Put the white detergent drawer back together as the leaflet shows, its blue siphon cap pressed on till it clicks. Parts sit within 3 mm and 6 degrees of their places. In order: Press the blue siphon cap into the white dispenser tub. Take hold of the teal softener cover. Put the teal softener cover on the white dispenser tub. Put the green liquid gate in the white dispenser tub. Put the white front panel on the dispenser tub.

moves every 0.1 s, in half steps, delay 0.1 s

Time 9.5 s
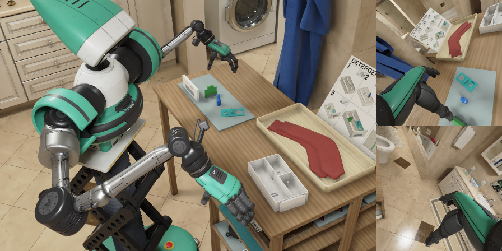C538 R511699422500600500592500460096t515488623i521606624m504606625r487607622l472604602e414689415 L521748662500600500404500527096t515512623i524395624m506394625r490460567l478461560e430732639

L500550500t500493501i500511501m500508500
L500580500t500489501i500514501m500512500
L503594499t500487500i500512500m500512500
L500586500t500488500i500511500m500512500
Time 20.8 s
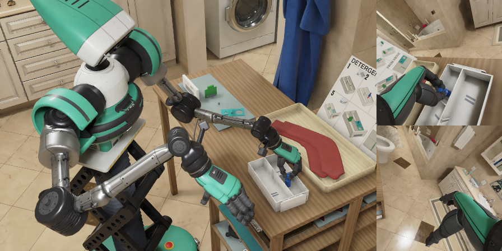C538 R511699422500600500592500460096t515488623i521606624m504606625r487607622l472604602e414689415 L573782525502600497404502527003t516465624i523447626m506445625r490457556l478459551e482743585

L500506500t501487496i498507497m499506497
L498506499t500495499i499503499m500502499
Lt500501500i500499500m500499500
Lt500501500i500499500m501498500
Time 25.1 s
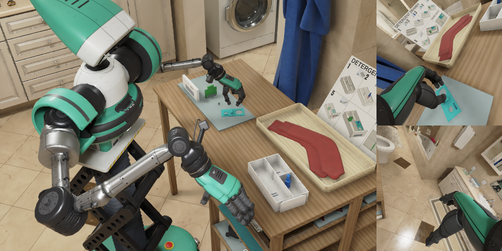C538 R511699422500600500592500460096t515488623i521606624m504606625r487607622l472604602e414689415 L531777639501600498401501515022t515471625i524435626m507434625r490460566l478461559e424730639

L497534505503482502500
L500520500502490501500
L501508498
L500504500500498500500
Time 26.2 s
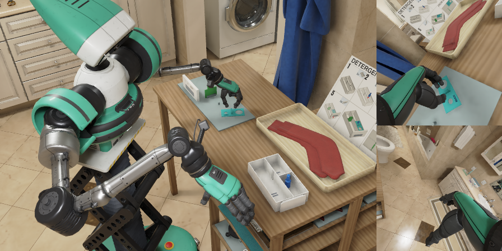C538 R511699422500600500592500460096t515488623i521606624m504606625r487607622l472604602e414689415 L529784642500600500400500503022t515471625i524435626m507434625r490460566l478461559e423732636

hold
hold
L501514503500496500500
L504528505500494500500t500498500i500502500m500503500
L504534505500494500500t501495499i500504499m500502499r500500499
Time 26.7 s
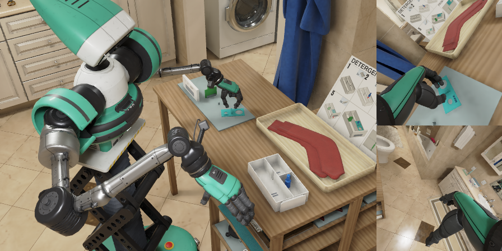C538 R511699422500600500592500460096t515488623i521606624m504606625r487607622l472604602e414689415 L530785642500600500400500501022t515471625i524435626m507434625r490460566l478461559e423732635

L503528502t500497500m500502500r500500499
L500520500t500495500i500506500m500505500r501500500
L500512500r500500501
Lt500496500i500504500m500505500
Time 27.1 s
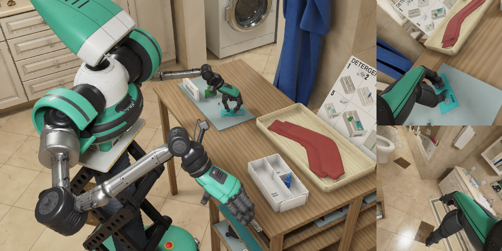C538 R511699422500600500592500460096t515488623i521606624m504606625r487607622l472604602e414689415 L530791643500600500400500499012t515467624i524440626m507438625r490460566l479461559e424734634

Lt500495500i500506500m500505500
Lt500495500i500506500m500505500
Lt500495500i500506500m500505500r500500499
Lt500500499i500501499
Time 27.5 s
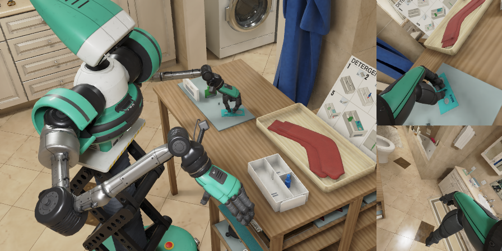C538 R511699422500600500592500460096t515488623i521606624m504606625r487607622l472604602e414689415 L530791643500600500400500499003t515463625i524445626m507444626r490460567l479461560e424734634

Lt500494498i499503499m500502499
Lt501489496i498505498m499503497r500500497l500500498
Lt501485495i498507498m499504497l501500497
Lm499505497r500500497
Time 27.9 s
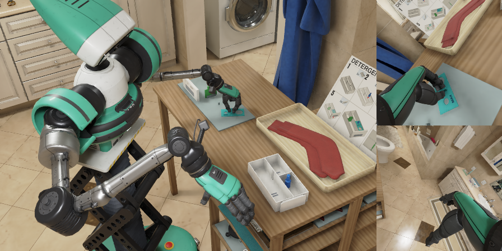C538 R511699422500600500592500460096t515488623i521606624m504606625r487607622l472604602e414689415 L530791643500600500400500499002t515462624i524446626m506445625r490460565l478461559e424734634

L500482500t502488496r500500497l501499497
L500450500r500500497
L499422497i499507497r500500497l500500498
L500408496r500500497l500500498
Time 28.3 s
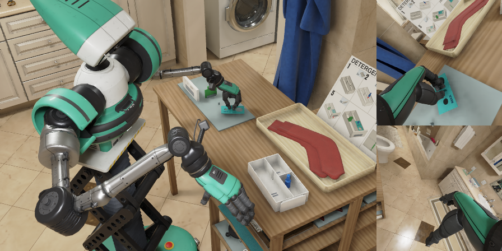C538 R511699422500600500592500460096t515488623i521606624m504606625r487607622l472604602e414689415 L530785643500600500400500499001t515462624i524446626m506445625r490460561l479460555e423734634

L509420473499506502500
L522448436501518503500r500499497l500499498
L533478406502526501500
L538492394500528500500
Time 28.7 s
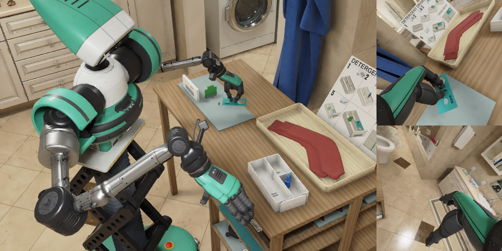C538 R511699422500600500591500460096t515488623i521606624m504606625r487607622l472604602e414689415 L533771634500600500400499507001t515462624i524446626m506445625r490460558l478460553e425731638

L539498393500528500500r500499499l500499498
L540498391500528500500
L539498393500528500500
L539498393498528499500r499499499
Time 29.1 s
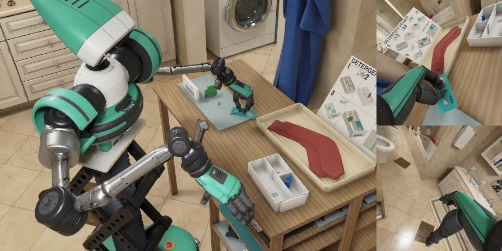C538 R511699422500600500592500460096t515488623i521606624m504606625r487607622l472604602e414689415 L541771612500600501404499526001t515462624i524446626m506445625r490459557l478459551e436732640

L539498393498528499500
L539498393498526499500
L539498393498526499500
L539500393498528499500
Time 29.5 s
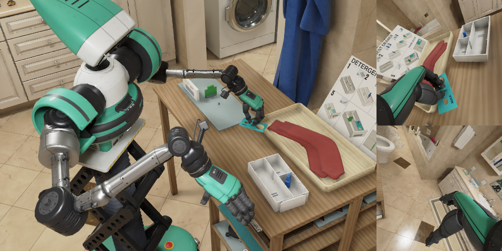C538 R511699422500600500592500460096t515488623i521606624m504606625r487607622l472604602e414689415 L549771590500600501410499544001t515462624i524446626m506445625r490458556l478458551e452732639

L540498394498528499500
L540498391498528499500
L540498391498528499500
L540498391498528499500
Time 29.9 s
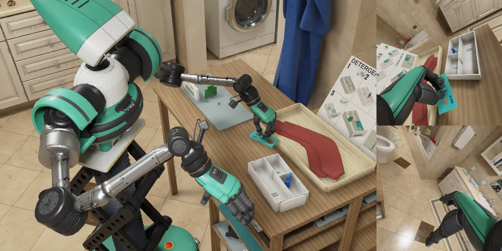C538 R511699422500600500592500460096t515488623i521606624m504606625r487607622l472604602e414689415 L557771568499600501421499561001t515462624i524446626m506445625r490458556l478458551e469733632

L540498391498526499500
L540498391498526499500
L540498391498528499500
L541498389498528499500
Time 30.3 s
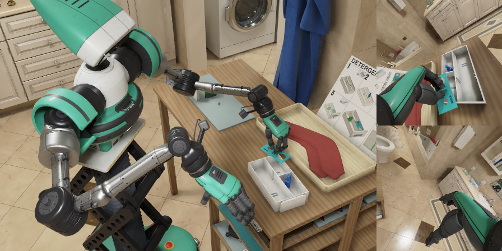C538 R511699422500600500592500460096t515488623i521606624m504606625r487607622l472604602e414689415 L565771547499600501434499575001t515462624i524446626m506445625r490458556l478458551e483735617

L541500389498528499500
L539500388498530499500
L533504406498532499500
L523514434497534498500
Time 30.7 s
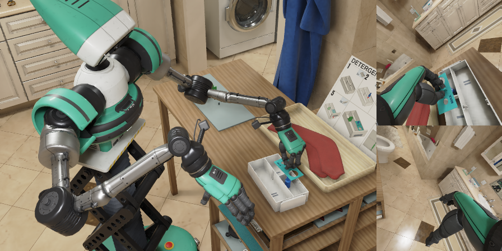C538 R511699422500600500591500460096t515488623i521606624m504606625r487607622l472604602e414689415 L573771525499600501451499587001t515462624i524446626m506445625r490458556l478458551e496731598

L512520465497528498500
L504516486498518499500
L499508497498510499500
hold
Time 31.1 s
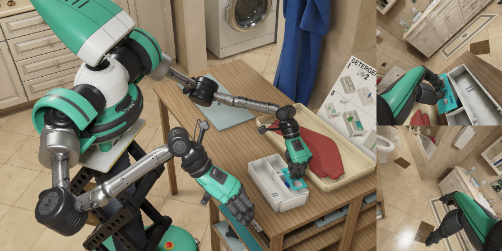C538 R511699422500600500592500460096t515488623i521606624m504606625r487607622l472604602e414689415 L575775518499600500466499594001t515462624i524446626m506445625r490458556l478458551e501726588

hold
hold
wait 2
L500502500498496499500
L500504500497492498500
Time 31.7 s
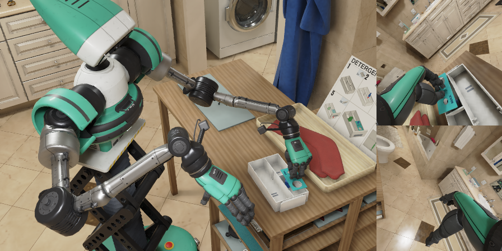C538 R511699422500600500592500460096t515488623i521606624m504606625r487607622l472604602e414689415 L575775518500600500467500594001t515462624i524446626m506445625r490458556l478458551e500727588

L499504502496488500500
L499504502496488500500
L500506500
L500510500498498499500
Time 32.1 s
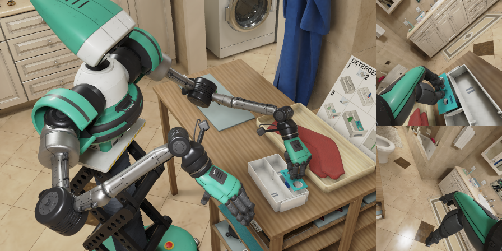C538 R511699422500600500592500460096t515488623i521606624m504606625r487607622l472604602e414689415 L575776518501600497461503592001t515462624i524446626m506445625r490458556l478458551e499729589

L500510500
L500512500
L500510500
L500508500
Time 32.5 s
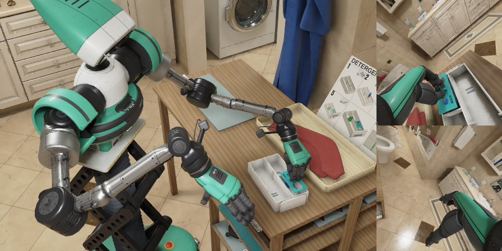C538 R511699422500600500592500460096t515488623i521606624m504606625r487607622l472604602e414689415 L575778518501600496460504591001t515462624i524446626m506445625r490458556l478458551e498729589

hold
L498502499
hold
hold
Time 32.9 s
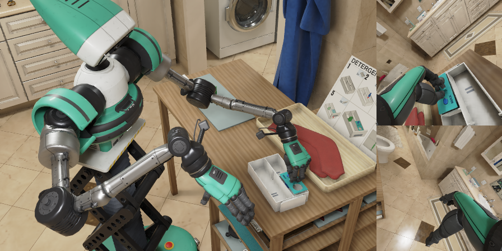C538 R511699422500600500592500460096t515488623i521606624m504606625r487607622l472604602e414689415 L575779518501600496460504591001t515462624i524446626m506445625r490458556l478458551e498729589

hold
L498500499513498494500
L498500496524498491500
L498502496521498492500
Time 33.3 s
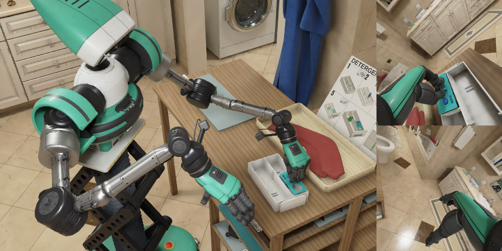C538 R511699422500600500592500460096t515488623i521606624m504606625r487607622l472604602e414689415 L575780518503600502459500591001t515462624i524446626m506445625r490458556l478458551e498729589

L498504499
L497506498
L498504496499500502500
L502504497496500511500
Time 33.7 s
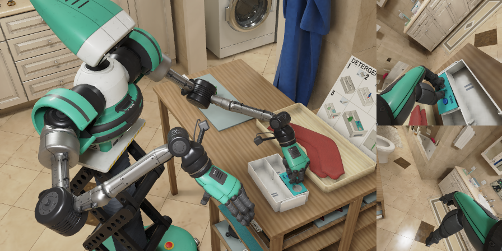C538 R511699422500600500592500460096t515488623i521606624m504606625r487607622l472604602e414689415 L575781518506599509459495591001t515462624i524446626m506445625r490458556l478458551e498729588

L506504501491498518500
L503508502489498514500
L501508505488500504500
L499508506488500497500
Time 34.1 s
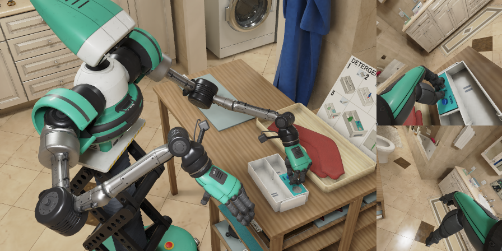C538 R511699422500600500592500460096t515488623i521606624m504606625r487607622l472604602e414689415 L575782518497600503458496591001t515462624i524447626m506445625r490458556l478458551e500727585

L499506506489500496500
hold
hold
Lt503488496i498508497m500505498r500499500
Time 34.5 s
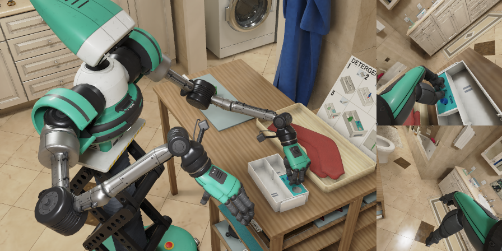C538 R511699422500600500592500460096t515488623i521606624m504606625r487607622l472604602e414689415 L575783518499600497459502591001t515462624i524447626m506445625r490458556l478458551e498729587

L500502500500500500500
hold
Lt501494498i499504499m500503499
L501500498t499500500i500499500m499500500r500501500
L500500496t500501500m500499500
L501500494t500501500i500498500m500498500
Lt500502500i500498500m500497500
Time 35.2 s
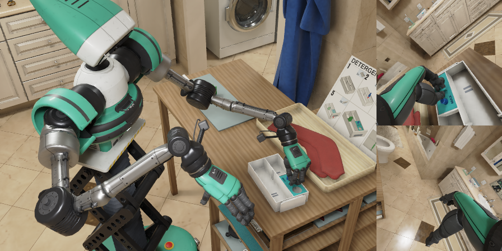C538 R511699422500600500592500460096t515488623i521606624m504606625r487607622l472604602e414689415 L575783518499600497459502591004t514464625i524446626m506444625r490458556l478458551e498729587

Lt500502500i500497500m500497500
Lt500504500i500494500m500496500r500500503l500501503
Lt501504500r500501504
Lt501505500r500501507l501502506
